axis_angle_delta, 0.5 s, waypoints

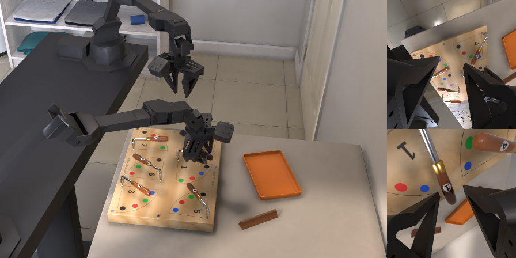R 550 -38 41, 30 27 -91, 9 95 31, 40. L 435 94 155, 5 -5 -100, 89 -44 7, 40. Camera 742 -1190 1034, -16 78 -61, 97 22 3

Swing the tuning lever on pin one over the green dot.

right position: 0.0 -0.1 -0.2; rotation: -0.95 -0.09 0.30 0.3; gripper: 1.2
left position: -0.1 0.1 0.0; rotation: 0.55 0.57 -0.61 0.6
